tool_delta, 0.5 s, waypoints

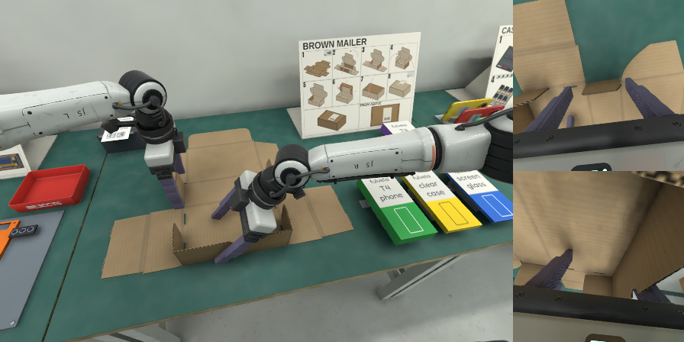R -86 500 250, -57 81 -9, 20 2 -98, 100. L -199 464 368, 0 100 -1, -19 1 98, 104. Base. Camera 518, 0 74 67, 100 0 0

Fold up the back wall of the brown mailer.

R505499505498501501501 L499481491500500500500 B500500500
